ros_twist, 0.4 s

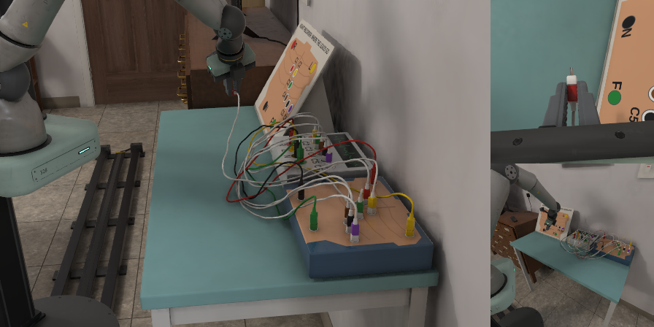R 428 377 147, -24 47 -85, 63 74 24, 11. Base. Camera 1130 -918 567, -42 82 -39, 89 45 -3

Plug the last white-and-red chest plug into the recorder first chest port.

twist: {linear: {x: 0.202, y: -0.037, z: 0.071}, angular: {x: -0.24, y: -1.09, z: 0.81}}
gripper: {position: 0.000}
cmd_vel: {linear: {x: 0.000, y: 0.000}, angular: {z: 0.000}}
